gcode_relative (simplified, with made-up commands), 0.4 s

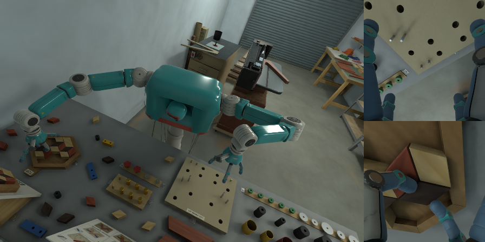R 500 -602 36, 0 -1 -100, -13 -99 1, 27, tips 0 -21 112, 98 0 106, 0 19 112, -97 0 107. L 389 308 238, 0 0 -100, 0 -100 0, 126, tips 0 73 123, 73 0 123, 0 -73 123, -73 0 123. Base. Camera 923 103 893, -75 -6 -66, -25 95 19

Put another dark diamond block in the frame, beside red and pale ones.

T1 G91 G1 X-0.3 Y-0.3 Z3.8 A0.0 B0.0 C0.0 S38.6
T1 M100 (thumb) 0.0 -7.4 0.6
T1 M100 (middle) 0.0 8.4 1.0
T1 M100 (ring) 1.0 0.0 1.2
